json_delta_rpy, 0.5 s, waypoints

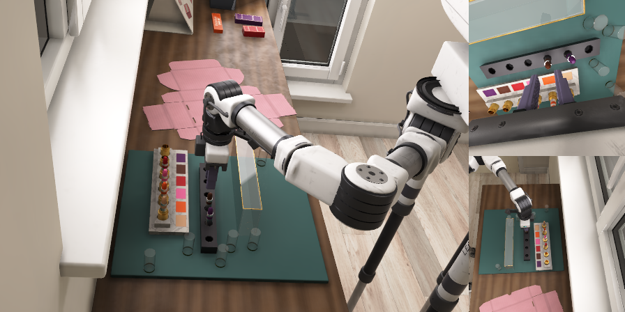R 693 -27 929, 1 1 -100, 0 100 1, 26. Base. Camera 803 848 1723, -14 -76 -63, -99 7 13

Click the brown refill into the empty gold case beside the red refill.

{"arm": {"position": {"x": -3.7, "y": 3.6, "z": -63.3}, "rotation": {"roll": 0.1, "pitch": 0.3, "yaw": -0.1}}}
